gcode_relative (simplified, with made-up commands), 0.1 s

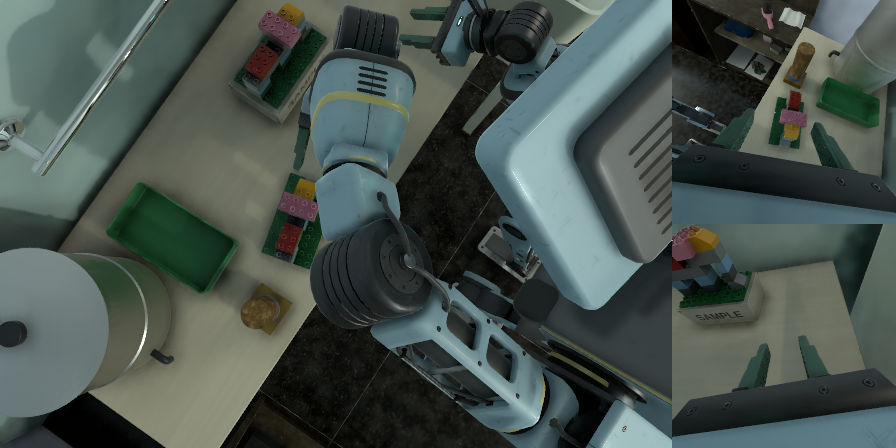R 549 -187 81, 80 15 -58, 18 -98 0, 41. L 512 133 215, -17 68 -71, 97 24 0, 80. Base. Camera 409 249 1014, 6 -7 -100, -83 -56 -1

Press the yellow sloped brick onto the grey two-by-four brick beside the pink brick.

M2
